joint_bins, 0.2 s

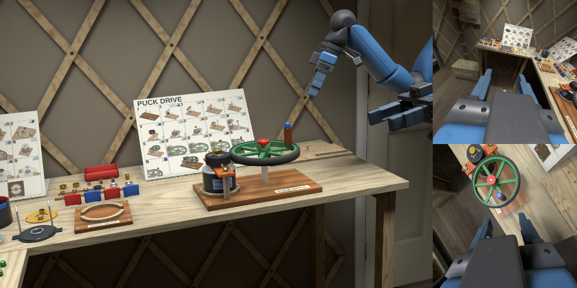R joints -15 28 111 0 -113 18, 596 -72 293, 42 12 -90, -1 -99 -13, 60. L joints 25 -17 137 0 -42 0, 482 403 307, 89 41 -20, 42 -91 0, 56. Torso joints 758. Base. Camera 684 1368 531, 15 -95 -26, -99 -13 -7

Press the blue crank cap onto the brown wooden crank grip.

done
